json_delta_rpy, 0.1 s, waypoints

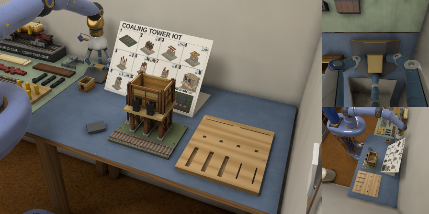R 698 29 37, 0 1 -100, 87 -49 0, 58, tips 0 -37 147, 32 19 147, -32 18 146. Base. Camera -432 -792 733, 76 34 -56, 42 -91 1

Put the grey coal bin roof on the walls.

{"arm": {"position": {"x": 0.0, "y": 0.1, "z": -1.2}, "rotation": {"roll": 0.1, "pitch": 0.0, "yaw": 0.0}, "grip": 0.33, "thumb": {"thumb_x": 0.0, "thumb_y": 5.0, "thumb_z": 0.0}, "index": {"index_x": -5.0, "index_y": -3.0, "index_z": 0.0}, "middle": {"middle_x": 4.1, "middle_y": -2.0, "middle_z": -0.1}}, "base": {"forward": 0.0, "left": 0.5, "turn_left": 0.0}}
